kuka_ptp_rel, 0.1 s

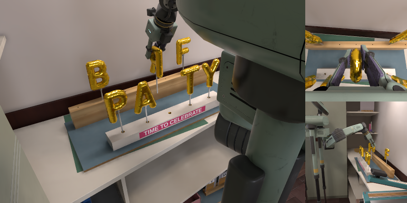R joints 72 109 -67 121 -87 77 52, 722 -26 255, 54 4 -84, 8 -100 0, 24. Torso joints 604. Camera 2 301 544, 78 -34 -53, -43 -90 -6

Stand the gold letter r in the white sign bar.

PTP_REL {A1 -2.79, A2 1.76, A3 -1.30, A4 -0.27, A5 -1.35, A6 4.95, A7 11.62}
GRIP(13.6)
SET_torso({t1 -0.9})
